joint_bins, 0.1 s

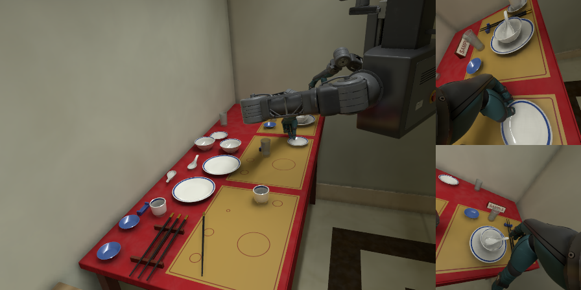R joints 36 52 -30 133 43 -97 50, 470 -222 937, 0 0 -100, 100 0 0, 96, tips 15 -12 123, 21 106 124, 4 106 125, -13 107 122. L joints 78 30 -97 107 63 -71 52, 445 22 778, -30 18 -94, -81 46 35, 0, tips 19 -41 123, 24 -56 125, 9 -55 126, -10 -43 56. Torso joints 251. Base. Camera -435 1099 1435, 74 -51 -44, -61 -79 -11

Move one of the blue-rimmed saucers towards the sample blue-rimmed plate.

128 128 128 128 128 128 128 255 128 128 128 128 128 128 128 128 128 128 128 128 128 128 128 128 129 128 128 26 127 132 128 128 125 128 128 124 128 128 129 130 128 128 128 128
